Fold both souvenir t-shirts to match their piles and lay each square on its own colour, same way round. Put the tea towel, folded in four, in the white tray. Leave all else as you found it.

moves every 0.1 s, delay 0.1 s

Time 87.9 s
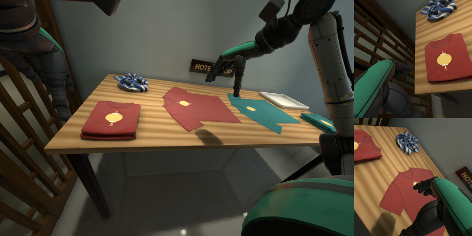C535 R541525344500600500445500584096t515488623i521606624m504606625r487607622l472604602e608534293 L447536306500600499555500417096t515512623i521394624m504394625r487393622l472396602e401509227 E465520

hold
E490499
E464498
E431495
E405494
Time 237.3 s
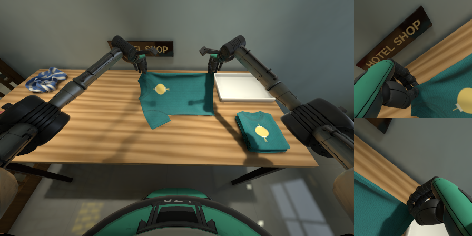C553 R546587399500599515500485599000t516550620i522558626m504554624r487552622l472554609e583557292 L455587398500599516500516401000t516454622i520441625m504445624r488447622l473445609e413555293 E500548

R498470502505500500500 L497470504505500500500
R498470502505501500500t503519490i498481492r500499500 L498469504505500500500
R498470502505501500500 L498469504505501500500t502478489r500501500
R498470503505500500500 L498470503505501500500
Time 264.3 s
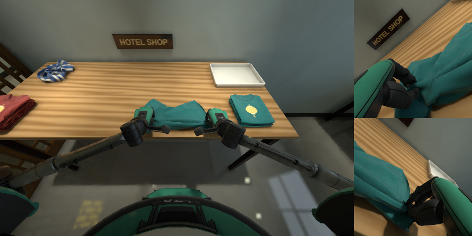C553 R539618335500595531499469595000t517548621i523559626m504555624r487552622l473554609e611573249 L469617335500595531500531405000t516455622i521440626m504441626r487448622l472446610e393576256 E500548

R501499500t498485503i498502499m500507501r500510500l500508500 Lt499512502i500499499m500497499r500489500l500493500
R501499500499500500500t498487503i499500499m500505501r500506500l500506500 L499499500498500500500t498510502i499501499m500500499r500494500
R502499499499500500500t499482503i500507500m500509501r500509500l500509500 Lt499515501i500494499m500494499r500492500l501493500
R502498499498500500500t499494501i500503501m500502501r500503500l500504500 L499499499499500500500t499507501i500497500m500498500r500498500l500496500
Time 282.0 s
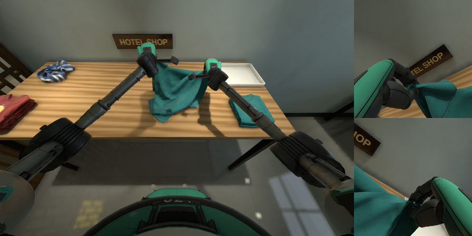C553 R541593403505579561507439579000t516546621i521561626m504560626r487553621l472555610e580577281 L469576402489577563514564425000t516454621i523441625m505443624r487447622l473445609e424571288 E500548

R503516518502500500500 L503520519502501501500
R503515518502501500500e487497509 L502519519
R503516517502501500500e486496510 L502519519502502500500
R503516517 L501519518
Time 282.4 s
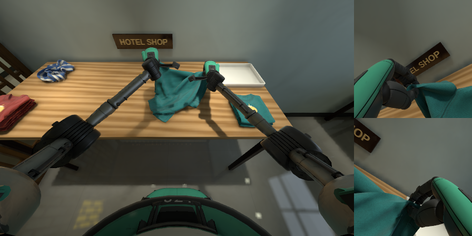C553 R542600411505578563507437577000t516546621i521561626m504560626r487553621l472555610e574575284 L470584410489575565512566426000t516454621i523441625m505443624r487447622l473445609e430571290 E500548

R502513514501500500500 L501516514502502500500
R501510509 L501511510
R501505504501500499500 L500505505
hold
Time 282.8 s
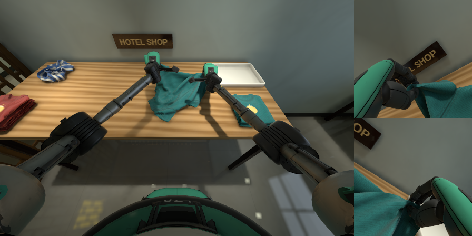C553 R543605415505577564507436577000t516546621i521561626m504560626r487553621l472555610e569574287 L470589415490574566511567427000t516454621i523441625m505443624r487447622l473445609e434570291 E500548

hold
hold
L500500500
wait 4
R498495495499499503500 L500492495500501500500
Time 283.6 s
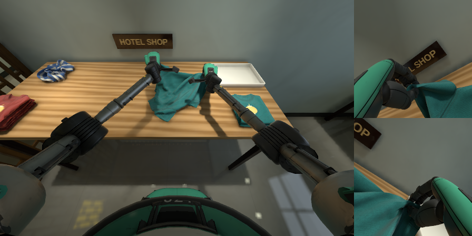C553 R543605415506577564507436577000t516546621i521561626m504560626r487553621l472555610e569574287 L471589415490574566511567427000t516454621i523441625m505443624r487447622l473445609e434570291 E500548

R496491490498499506500 L500483490500502500500
R493485484497499509500 L500472483501504500500e477499495
R491482480496498511500 L500465479501505500500
R490481477496497513500 L501463477501506500500
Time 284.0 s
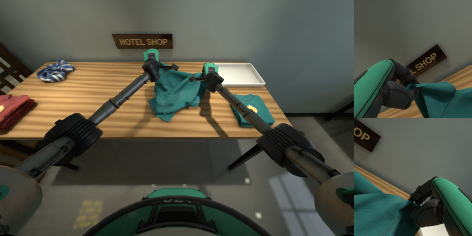C553 R540601410497579561512439579000t516546621i521561626m504560626r487553621l472555610e576576283 L471581410493574567508568427000t516454621i523441625m505443624r487447622l473445609e425570289 E500548

R490481477495497514500 L502463476501506500500
R490482478495497514500 L501463476502506500500
R490482478495497514500 L501463477502507500500
R490484478494496514500 L502465477502507500500e478490496
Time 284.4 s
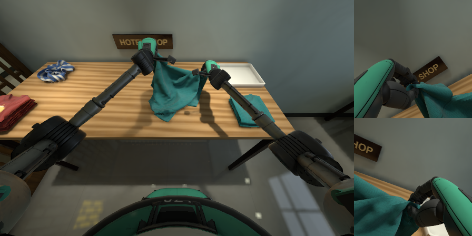C553 R535593401479580556520448583000t516546621i521561626m504560626r487553621l472555610e583577279 L472566400499572570501570428000t516454621i523441625m505443624r487447622l473445609e416569286 E500548

R490484478494496514500 L502464477502507500500
R490485479494495514500e517496493 L502467476502507500500
R490486479494495514500 L502468477503508500500
R491486479494495514500 L503468478503508499500
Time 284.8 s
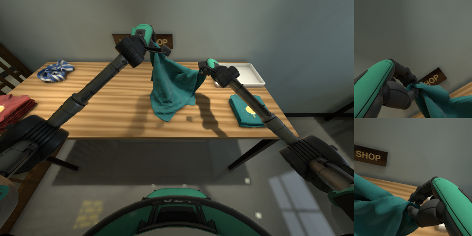C553 R530587391459578547524460588000t516545621i521561626m504560626r487553621l472555610e590576275 L473551390506570572494572431000t516454621i523441625m505443624r487447622l473445609e408564284 E500548

R490487479494494514500 L503468478503508499500
R490487480495494513500m501489495 L503469478504508499500
R490487481495494513500 L503470479504508500500e484487494
R490487482495494514500 L502469480504508499500e484485495
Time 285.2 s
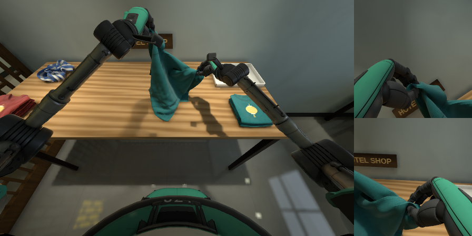C553 R525581382441572537524471593000t516545622i521560626m504560626r487553621l472555610e594575272 L475538381516565574487576436000t517454621i523440625m505443624r487447622l473445609e401560282 E500548

R488487483495494514500 L502468481504508499500
R487488483495494514500 L503469482503508499500
R487486484495494514500 L503467483503508499500
R486486485495494513500 L503465484504507498500
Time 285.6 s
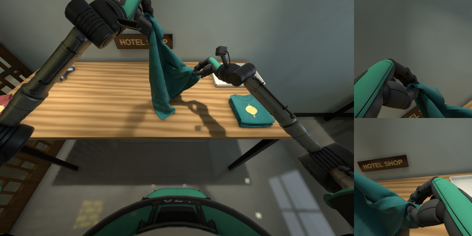C553 R519575374425560527521483596000t516545622i521560626m504560626r487553621l472555610e597575269 L476525373525561575481579442000t517454621i523440625m505443624r487447622l473445609e396555281 E500548

R485485486496494513500 L502465484504507498500
R483485486497494514500 L502465485504507498500
R482485486497494514500 L502464486505507498500
R481485487497494514500 L503464487505507498500
